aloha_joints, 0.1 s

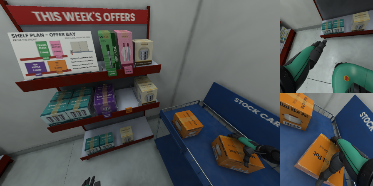R joints -38 60 18 87 68 -28 -2, 337 -577 811, 1 0 -100, 98 -20 1, 96, tips 15 -34 108, 20 126 110, 4 125 113, -13 126 109, -28 117 93. L joints -12 53 -59 97 -17 -48 135, 167 259 622, -4 -32 -95, -65 -71 27, 29, tips 56 -104 75, 26 -143 97, 4 -153 102, -18 -145 97, -40 -123 85. Torso joints 355. Base. Head 0 36. Camera 101 0 1426, 79 0 -61, 0 -100 0
[-0.212, 0.921, -1.038, 1.700, -0.294, -0.845, 2.364, 0.31, 0.056, -0.104, 0.075, 0.026, -0.143, 0.097, 0.004, -0.153, 0.102, -0.018, -0.145, 0.097, -0.040, -0.123, 0.085, -0.667, 1.048, 0.317, 1.518, 1.184, -0.482, -0.039, 1.00, 0.015, -0.034, 0.108, 0.020, 0.126, 0.110, 0.004, 0.125, 0.113, -0.013, 0.126, 0.109, -0.028, 0.117, 0.093, 0.355, 0.000, 0.000, 0.000, 0.001, 0.627]

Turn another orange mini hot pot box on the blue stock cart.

[-0.212, 0.923, -1.037, 1.705, -0.293, -0.847, 2.363, 0.30, 0.056, -0.104, 0.075, 0.026, -0.143, 0.097, 0.004, -0.153, 0.102, -0.018, -0.144, 0.098, -0.040, -0.122, 0.086, -0.722, 1.088, 0.318, 1.523, 1.445, -0.456, -0.359, 1.00, 0.015, -0.031, 0.110, 0.021, 0.123, 0.112, 0.004, 0.123, 0.113, -0.013, 0.125, 0.110, -0.028, 0.118, 0.092, 0.354, 0.000, 0.000, 0.000, 0.002, 0.627]
